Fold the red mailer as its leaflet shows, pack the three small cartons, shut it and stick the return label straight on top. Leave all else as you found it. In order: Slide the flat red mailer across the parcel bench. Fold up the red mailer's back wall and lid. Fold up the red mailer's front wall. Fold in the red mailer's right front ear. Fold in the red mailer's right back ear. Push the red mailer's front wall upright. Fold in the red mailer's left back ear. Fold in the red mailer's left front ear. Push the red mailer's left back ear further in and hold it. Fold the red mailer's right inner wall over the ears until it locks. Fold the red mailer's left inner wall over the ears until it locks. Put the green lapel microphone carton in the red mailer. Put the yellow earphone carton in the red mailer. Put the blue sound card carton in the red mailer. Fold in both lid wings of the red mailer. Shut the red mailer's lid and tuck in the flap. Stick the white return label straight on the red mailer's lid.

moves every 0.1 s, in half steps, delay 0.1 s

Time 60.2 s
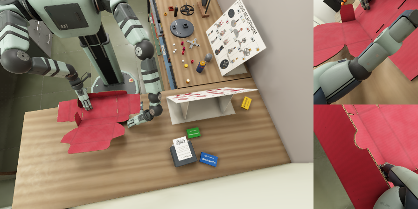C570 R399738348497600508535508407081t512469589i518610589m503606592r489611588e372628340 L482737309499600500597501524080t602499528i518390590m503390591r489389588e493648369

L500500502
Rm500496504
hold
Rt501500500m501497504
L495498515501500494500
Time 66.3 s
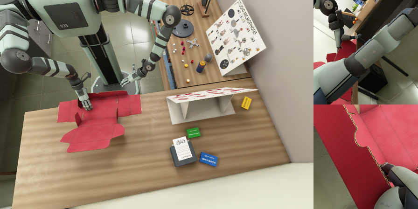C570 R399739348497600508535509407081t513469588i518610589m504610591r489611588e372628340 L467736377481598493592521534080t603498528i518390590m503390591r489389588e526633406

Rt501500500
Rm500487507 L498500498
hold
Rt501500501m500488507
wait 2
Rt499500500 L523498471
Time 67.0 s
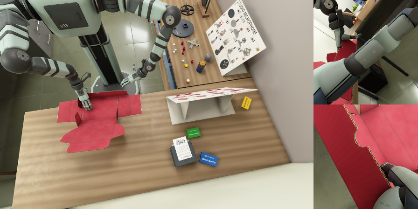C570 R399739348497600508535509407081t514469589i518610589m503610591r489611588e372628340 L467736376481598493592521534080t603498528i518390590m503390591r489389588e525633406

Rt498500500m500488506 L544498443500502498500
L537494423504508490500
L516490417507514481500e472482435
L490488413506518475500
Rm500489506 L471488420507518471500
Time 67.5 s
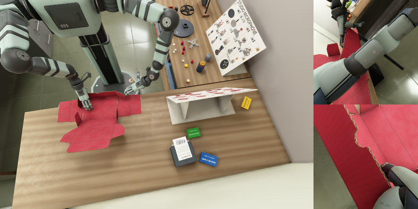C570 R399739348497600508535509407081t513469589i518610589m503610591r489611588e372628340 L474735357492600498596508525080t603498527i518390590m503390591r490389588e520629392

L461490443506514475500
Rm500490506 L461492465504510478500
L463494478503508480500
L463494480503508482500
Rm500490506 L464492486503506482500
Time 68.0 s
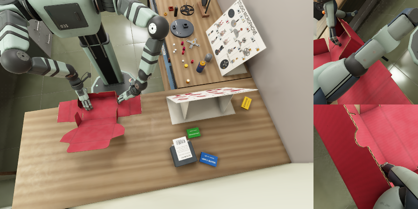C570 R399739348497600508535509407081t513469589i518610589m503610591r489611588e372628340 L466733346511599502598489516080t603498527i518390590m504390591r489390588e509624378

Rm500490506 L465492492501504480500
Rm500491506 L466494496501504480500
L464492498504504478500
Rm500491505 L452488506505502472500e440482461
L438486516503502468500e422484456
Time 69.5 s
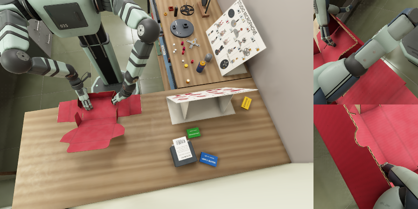C570 R399739348497600508536509407081t513469589i518610589m503611590r489611588e372628340 L461732344523597503596477513080t603498527i517390590m503390591r489389588e499620369

L540506513496494522500
L536506512497494520500e544524542
Rt500500499 L521504510498496512500
Rt500500499
Rt500501500 Lt500501499
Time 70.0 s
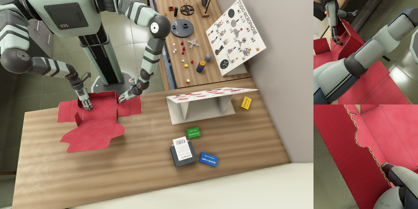C570 R399739348497600508535509407081t513469588i518610589m503611590r489611588e372628340 L469734347507600501598493518080t603498527i518390590m503390591r489389588e511624380

Rt500500501 L496498499
Rt501500500m500490506
L502492500
Rt500499500 L516460501502500502500
Rt499500500 L524430500503498507500
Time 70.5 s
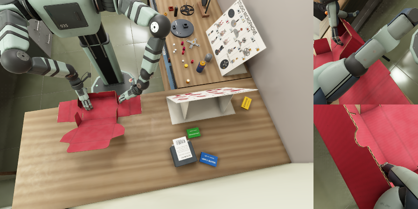C570 R399739348497600508535509407081t514469588i518610589m503611590r489611588e372628340 L469732347507600501598493518080t603497528i518390590m503390591r489389588e511624380

L506438491508494515500
Rt499500500 L479462480512492524500
L462482473513490529500
L454492472515490531500
L452496474513490531500
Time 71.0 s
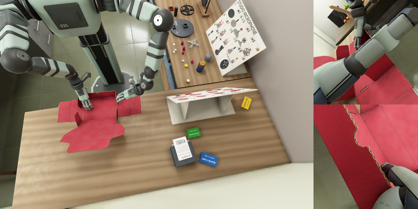C570 R399739348497600508535509407081t512469589i518610589m503611590r489611588e372628340 L466720343487599510596510525080t603497528i518390590m503390591r489389588e514620384

L452498474513490531500
L452498474513490531500
L452498474513488531500
L452498474513488531500
Rm500490507 L454498474513490533500
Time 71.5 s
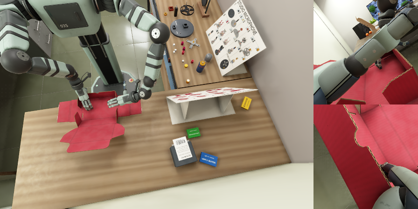C570 R399739348497600508535509407081t512468589i518610589m503611591r489611588e372628340 L452720336458589519587533537080t603497528i518390590m503390591r489389588e511634381

L454498474513490531500
L455500478513490529500
L472500487507492517500
hold
hold
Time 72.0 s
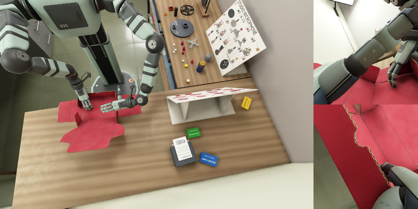C570 R399739348497600508535509407081t512468589i518610589m504611591r489611588e372628340 L442719331438575523574547547080t603497528i518390590m503390591r489389588e506649380

Rt499501500 L498500500500500500500
Rt499501499
Rm500490505
Li502504505m500504506r498504505
Rt501500499 Li501504504m500504505r499504505
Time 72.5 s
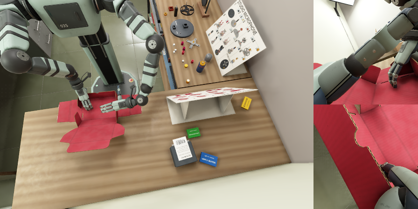C570 R399739348497600508535509407081t511470589i518610589m503611591r489611588e372628340 L442719331437575523574548547080t603497528i518390590m503390591r489389588e506649380

Rt502499499 Li501512507m499510505r499512507
Rt503499499m500491506 Li501512507m499513505r499512506
Rt503498499 Li502512506m499510505r497513506
Li501512505m499508504r498513504
Li500513504m499508504r499513504
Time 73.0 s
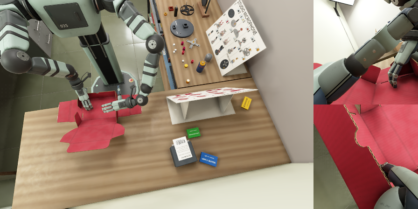C570 R399739348497600508535509407081t514469588i518610589m503611591r489611588e372628340 L442719331438575523574548547080t603497528i520405600m502404600r486405598e506649380

Li499512504m500509504r501513503
Rt500499500 Li499510503m500509503r501512502
Rt499499500 Li499510502m500510502r501511502
Rt498499500 Li500511502m500510502r501510501
Rt497499499 Li500510501m501510502r501509501
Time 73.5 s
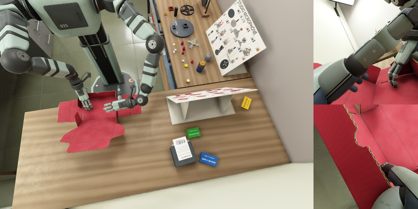C570 R399739348497600508535509407081t514468589i518610589m503611591r489611588e372628340 L442719330438575523574548547065t603497528i519423605m502417605r487424602e506649380

Rt499499499 Li500510501m501509502r501510501
L497502495i499510500m501510501r501509501
Rt499499498 L491514470i499509500m500510500r501509500
L482528448i499509500m500510500r501510500
L484542461i499509500m500510500r501510499
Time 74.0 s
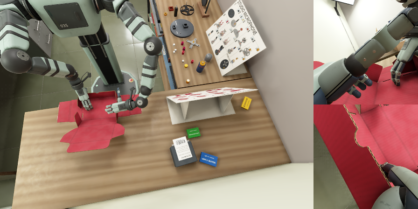C570 R399739348497600508535509407081t512468589i518610589m503611591r489611588e372628340 L441721326438575523574548547050t603497528i518438606m503433607r489438603e504651378

L492546485i499509499m500510499
L498540498i500506499m500510499
Rt500500499 L500532500m500508499
L498518502
hold
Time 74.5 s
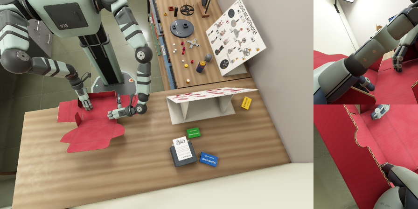C570 R399739348497600508535509407081t512469588i518610589m503611591r489611588e372628340 L440732322437575523574548547038t603498527i518448605m503447606r489447602e492662376

L498502502
Rt501499499
Rt502499499
hold
L497504504
L497508506
Rt501499499 L496506512500498500500
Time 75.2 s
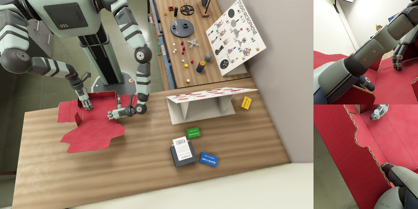C570 R399739348497600508535509407081t513469588i518610589m503611591r489611588e372628340 L440732322438575522574548547037t603498527i518448605m503448606r489447602e491663376

Rt501499500 L495504517498496498500
L496504522496494497500
L494506521496494497500
Rt499499500 L494506521496492497500
L495508519496492497500
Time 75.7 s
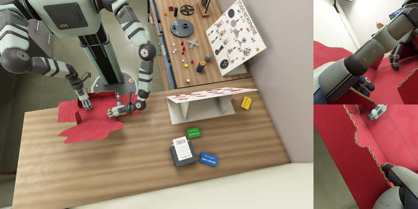C570 R399739348497600508535509407081t514468588i518610589m503611591r489611588e372628340 L439732326439578516574548548037t603498527i518448605m503448606r489447602e497660377

Rt498499499 L495510519496492497500
Rt498500499m500490506 L493510519496492497500
Rt499500499 L495512519495490493500e522496516
Rt498500499 L493514517496488489500e522492516
Rt500500499 L493516515499482484500
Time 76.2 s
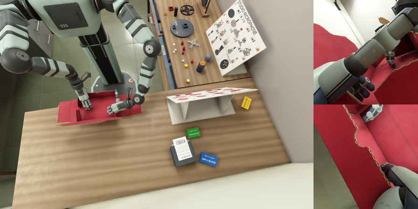C570 R399739348497600508535509407081t512469589i518610589m503611591r489611588e372628340 L438734330442581506572547551037t603498527i518448605m503448606r489447602e503657381

L494520513502478478500
L494522513502478474500
L496524513502480476500
Rt502499499 L498520510503488484500
L501518506
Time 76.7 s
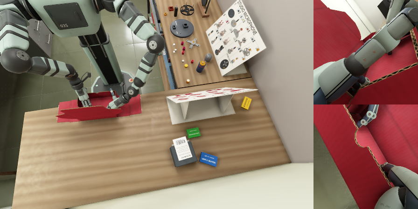C570 R399739348497600508535509407081t512469588i518610589m503611591r489611588e372628340 L437737332460591496570534563037t603498527i518448605m503448606r489447602e507652382

Rt502499500 L502514500504498501500
Lm501499500
Rm501489506
Rt499499500 Lm501498500
Rt498499500 Lt498505506
Lm499500500
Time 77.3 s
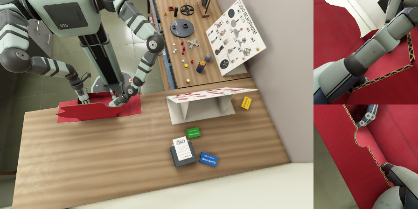C570 R399739348497600508535509407081t514468589i518610589m504611591r489611588e372628340 L437738332461592494570534563038t603498527i518448605m504447605r489447602e507652382

Rt498500499 Lt498505507m499501500
Rt498499499 Lt497505509
Lt496506512
Rt500499499 Lt496506512
Rt499500499
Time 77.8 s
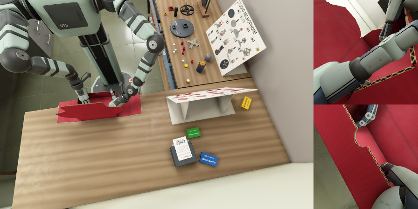C570 R399739348497600508535509407081t511468589i518610589m504611591r489611588e372628340 L437738332461592495570533564044t600504535i518448605m503448605r489447602e507652382

Lt496504510
Rt499500499m500489507 Lt496506509
Rt500500499 Lt496506509
Rt501500499
Rm500489506 Lt496504510
Rt502499499 Lt497503509
Rt502499499 Lt497504509
R494506509t503499499
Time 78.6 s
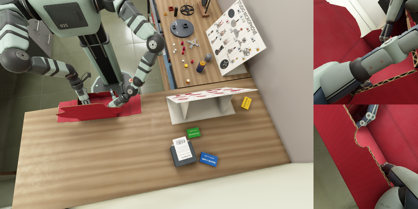C570 R399739348497600508535509407081t512469588i518610589m504611591r489611588e372628340 L437737332461592496570532564044t600505537i518448605m503448605r489447602e507651382

R496498513
R494492523t500499501 Lt496506508
R493488531t499500501
R494480535m499496502 Lt496507508
R496468534m500504498 Lt496507508
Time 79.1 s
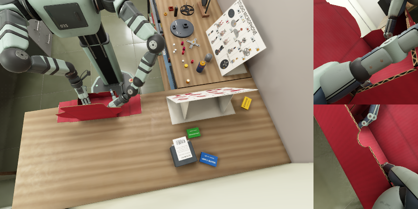C570 R398737352496599511535512407081t513468589i518610589m504602596r489611588e373627340 L437737332460592496570533564043t600504538i518448605m503448605r489447602e507651382

R494446525m500509495 Lt496506507
R485426516m500509495 Lt496507507
R469414505 Lt497506505
R454418498500498500500 Lt498504504
R452450494498492498500 Lt497504506
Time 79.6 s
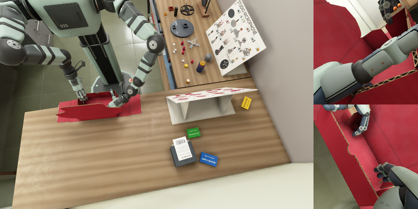C570 R394720358495599512535513407081t513469589i518610589m503610592r489611588e373614342 L437737332461592496570532564045t600505536i518448605m503448605r489447602e507651382

R459484491497486495500e378498479 Lt497505508
R461502491497482495500e339524483 L504514503t497504509
R463504492497482495500e315534503 Lt497504510
R465502492495482495500 Lt496504510
R467502492494482497500
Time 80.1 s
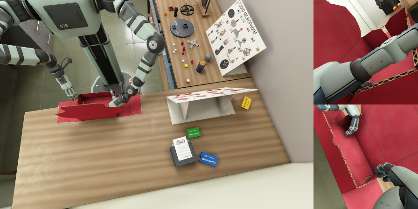C570 R383714355498600509547509412081t513469589i518610589m503611591r489611588e339612339 L437737332461592496570532564044t600504537i518448605m503448605r489447602e507651382

R467502490494484497500
R469502489495482495500 Lt497504508
R456502486493476495500 L506514503500500500500t498503504
R440502482489470492500 Lt499503502
R432502480489466490500 Lt499502499
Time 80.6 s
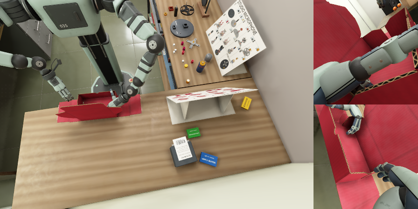C570 R373715352500600504561503421081t513469589i518610589m503611591r489611588e299624358 L437737332461592497570532564044t600505537i518448605m503448605r489447602e507651382

R432502480489464492500 Lt499502501
R432506480489464492500 Lt498503503
R432510482489466490500 Lt499501505
R425522489492470488500 Lt499502506
R418538494492474488500 Lt498503508m501499500
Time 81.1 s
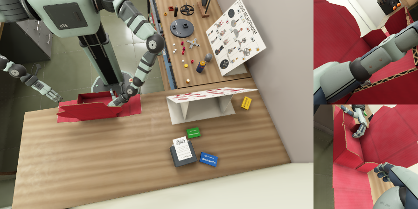C570 R352717346511599494584488447081t513469589i518610589m503611591r489611588e278632396 L437738332461592496570533564045t600505534i518448605m503448605r489447602e507651382

R417552500493480491500 Lt497504509
R422558503495484493500 Lt496504510
R451540502497490495500 Lt496503511
R484514499 Lt496503511m499501500
Lt498501508
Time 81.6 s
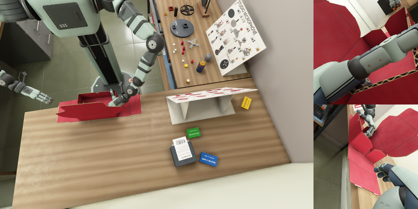C570 R333728346519598492590479461081t513469589i518610589m503611591r489611588e279631393 L437738332461592497570532564045t600505537i518448605m504447605r489447602e507651382

Lt499501506
R504498503 Lt498503505
R502498500 L504514503t499503502
Lt499503499
hold
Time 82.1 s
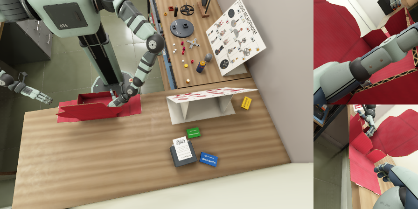C570 R334728346519598492590479461081t513469589i518610589m503611591r489611588e279631394 L437738332461592496570532564043t600504536i518448605m503448605r489447602e507651382

Lt498503502
Lt498503506m501499500
Lt497503509
Rt502501501 Lt499501508m501498501
Rt521515508i501503499m500503500 Lt498501508m500499500
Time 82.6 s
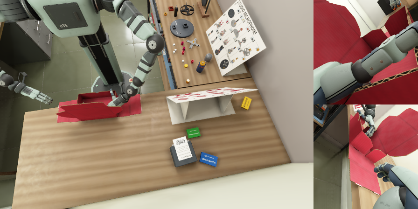C570 R334728346519598492590479461081t513469589i518610589m503611591r489611588e279631394 L437738332461592496570533564045t600506534i518448605m504447605r489447602e507651382

Rt546542507i503507496m500509499r499503499 Lt498502508m499500500
Rt554571493i504509493m500513498r498507497 Lt497503510
Rt533588473m501514495r497507497 Lt497504510
Rt496581465i502504496m501507497r497506496
Rt479553475 Lt497503510
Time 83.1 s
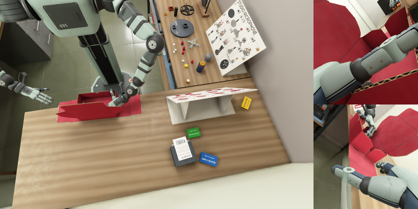C570 R334728346519598492590479461062t574548579i522619583m504627587r487619584e279631394 L437738332461592496570532564045t600505536i518448605m503447605r489447602e507651382

Rt479525489m500501499r499502498 Lt497502510
Rt488508498
R495506505500498502500t492504500 Lt496503511
R477520514501492506500e502498488 Lt497504509
R466534521505486509500e510490467 Lt498504505
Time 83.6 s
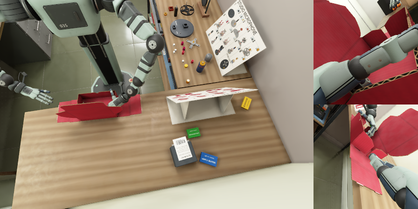C570 R332729346518598492590480462025t549586562i522621581m504628586r485621582e279631394 L437738332461592497570532564044t600504537i518448605m503447605r489447602e507651382

R466544519505486509500e517492446 Lt499503502
R475550514503490507500 Lt499503500
R487558508
R502560502 Lt498504502
R518554501 Lt498504504m500501500
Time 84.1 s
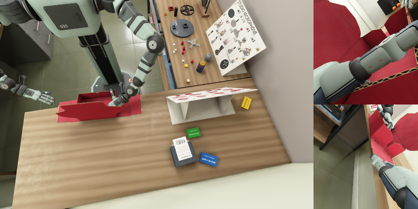C570 R326743350514599496594486470024t547587562i522621581m504628586r485621582e284633380 L437738332461592496570533564044t600504534i518448605m503447605r489447602e507652382

R532540501498500500500 Lt498503506m501501500
R549520500498500498500 Lt497503510m501501501
R551506500 Lt497503511
R530500501 Lt497502511
Lt497501511
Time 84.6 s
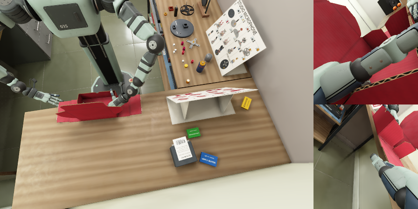C570 R336750350515599495594484470024t547587562i522621581m504628586r485621582e290641371 L437738332461592496570532564045t600506535i518448605m504448606r489447602e508651382

hold
hold
R502474500499500496500
R505448497497500491500
R512438490496496489500
R521436483496492489500e482466525
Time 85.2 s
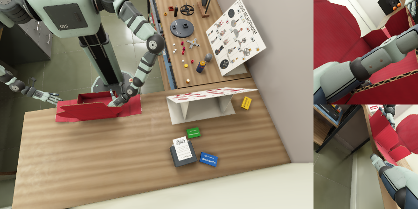C570 R336745350518598494593481470024t547587562i522621581m504628586r485621582e288638373 L437738332461592497570532564045t599505536i518448605m504448606r489447602e508651382

R535428473497486491500e487464518
R546424469499484494500e493462507
R550438470501482496500m500501499e504470488
R547456473500482498500
R543464473500482500500
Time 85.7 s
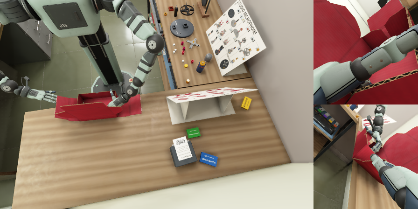C570 R345727343526597495595474482024t547587562i522620582m504627587r485621582e285628376 L437737332461592497570532564045t599505536i518448605m504448606r489447602e507651382

R547466471500480500500
R568468467500474500500m499502498
R589472466500470500500
R584484482500480500500m499502498 Lt498503507m499499499
R565494497500492500500m499502498 Lt498502508m498498499
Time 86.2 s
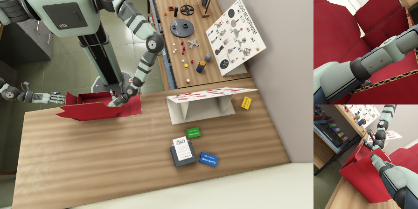C570 R362718335526597501596474504024t547588562i522620582m504628586r485621582e295623362 L437737332461592497570532564044t599505537i518448605m504448606r489447602e507651382

R536498506
Lt498501510
Rm500502497 Lt497501511m501501500
Lt497500512
R502500500 Lt496502511
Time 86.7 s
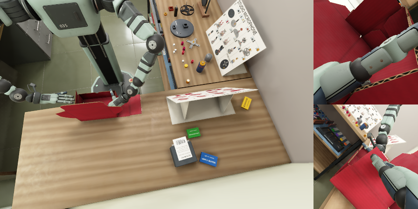C570 R370718335526596502596474507025t547588562i522620582m503630585r485621582e300623357 L437738332461592497570532564044t600503537i518448605m502447605r489447602e507651382

Rm501500500 Lt497502511
Rt502498501i500499501m501499502
Rt515484510i498492508m501493507r500499502 Lt498502508
R502500500t518460525i497485514m500486512r501491509 Lt497504506
Rt501436537i496478517m500473516r503480516 Lt496507506
Rt465423534i497479514m500473513r504475516 Lt495510506
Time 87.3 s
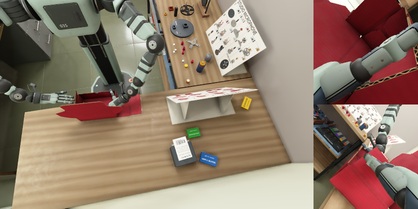C570 R371717335527596502596473507032t560574571i521613589m504624591r486620585e300623357 L437738332461592497570532564041t601501538i518448605m503448605r489447602e507651382

Rt454437520m500478508r503478511 Lt496507506
Rt463463505i499490505m500483504 Lt498504503
Rt482481497m500488502 Lt499502502
Rt491492498m500491502r500498501 Lt500500503
Rt493496499 Lt500500504m500500501r500501500
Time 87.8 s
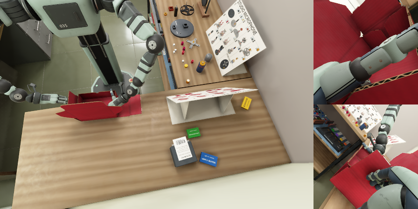C570 R370718335526596502596474507081t519493604i518591604m503589605r489591602e300623357 L437738332461592496570532564046t600506534i518448605m503448605r489447602e507651382

Lt499500505
Rm500503499 Lt498502506
Rm500505499 Lt497505506
Lt497505507m499501501
Rt500503501i500499501m500500499r500498500
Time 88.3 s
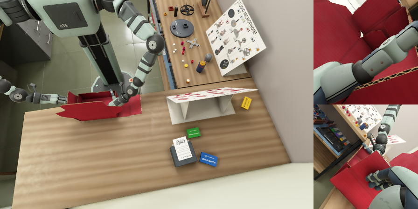C570 R370718335526596502596474507081t512489603i518589604m503587606r489590602e300623357 L437738332461592496570533564043t600503535i518448605m504448605r489448602e507651382

Rt500506501i500495501m500495499r500495500
Rt500509501i500492501m500491500r500492500
Rt500511500i500491500m500490500r500490500 Lt497504510m501499499r500499500
Rt500511500i500490500m500489500r500489500 Lm501497499
Rt500505500i500495500m500495500r500490500 Lt496504511
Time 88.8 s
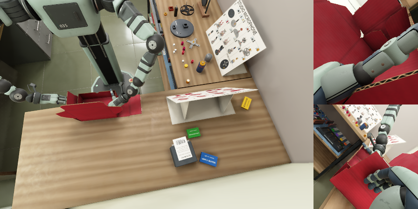C570 R371718335526596502596474507069t513499605i517581605m503579605r490582602e300623357 L437738332460592497570533564044t600505536i518448605m503448606r489448602e507651382

Rt500505500i500495500m500496500r500496500 Lt495505514m500499500
Rt500505500m500499500r500497500 Lt493506517m500501500
Rt500512500i500494500m500497500
Rt501520498i500490500m500494499 Lt494505515
Rt500498500i500499500m500499500 Lt494503515
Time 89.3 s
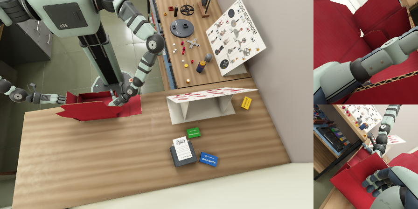C570 R371718335526596502596474507050t513509605i517572605m504572605r490573602e300623357 L437738332461592498570532564045t600505538i518448605m504447605r489447602e507651382

Rm500502500 Lt495503515
R504498501m500504501 Lt495502515
R526494500501500496500i500502500 Lt496502512
R553488501501500492500m500502500 Lt495506510
R564484503500500490500 Lt495508510
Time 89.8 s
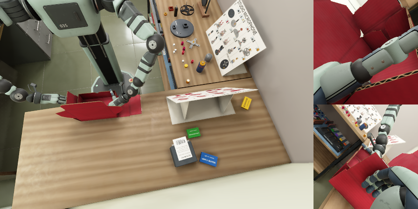C570 R373717335527596502596473507051t512508605i517571605m504572605r490573602e301623356 L437738332460592498570532564042t600502540i518448605m504447605r489447602e507651382

R564484503500500490500 Lt494508510
R559488502500500500500
R552496505500500514500e537488474
R546502504498500522500i500504500e541484472 Lt495506509
R538510504498500524500i500505500m499503501
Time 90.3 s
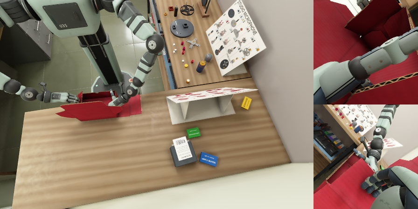C570 R389714336527596502596473507050t512507605i517568605m504571605r490573602e310623349 L437738332461592498570532564046t599506538i518448605m504447605r489447602e507651382

R530516503498500524500i500505500
R522522504498500524500i501504500 Lt495505511
R514522502498500524500i500501500
R508524501498500524500i500499500 Lt496504512
R500528500499500516500m500502500 Lt496503513
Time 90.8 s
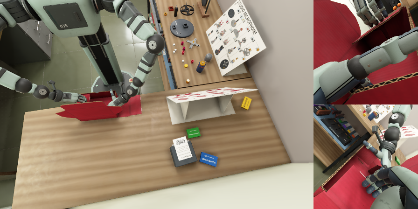C570 R394718336507600501599493507052t512507605i518573605m503572605r490573602e321620343 L437738332461592498570532564046t599506537i518448605m504447605r489447602e507651382

R496532499m501502500 Lt497502511
R490532498 Lt498501507
R486530500 Lt497503508
R484528499 Lt495506509
R484526497m500499501 Lt495506512
